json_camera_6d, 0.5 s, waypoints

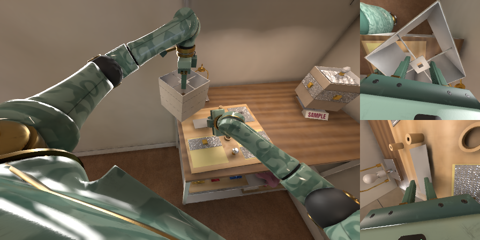R 154 5 656, -11 -5 99, 12 99 7, 23. L 18 -167 576, -1 63 77, 7 -77 63, 50. Base. Camera 571, 0 -63 -77
{"right": {"position": [0.154, 0.005, 0.656], "rotation": [0.986, -0.132, 0.105, 0.125, 0.990, 0.067], "gripper": 0.023}, "left": {"position": [0.018, -0.167, 0.576], "rotation": [-0.997, -0.063, 0.033, 0.070, -0.772, 0.632], "gripper": 0.050}, "base": [0.000, 0.000, 0.000]}

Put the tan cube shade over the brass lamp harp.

{"right": {"position": [0.156, 0.014, 0.652], "rotation": [0.986, -0.131, 0.105, 0.137, 0.989, -0.050], "gripper": 0.026}, "left": {"position": [-0.023, -0.171, 0.579], "rotation": [-0.997, -0.064, 0.031, 0.069, -0.771, 0.634], "gripper": 0.040}, "base": [0.000, 0.000, 0.000]}
